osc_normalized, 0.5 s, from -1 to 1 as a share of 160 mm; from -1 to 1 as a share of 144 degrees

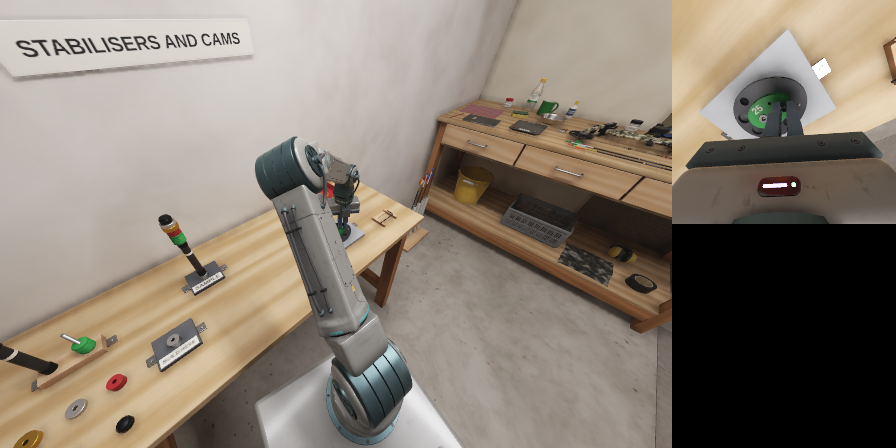R 530 -233 51, 0 2 -100, -34 -94 -2, 7. Base. Camera -4 108 645, 63 -37 -68, -51 -86 0

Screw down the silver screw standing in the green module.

[0.004, -0.004, -0.001, 0.000, -0.002, 0.000, 0.67, 0.000, 0.000, 0.000]
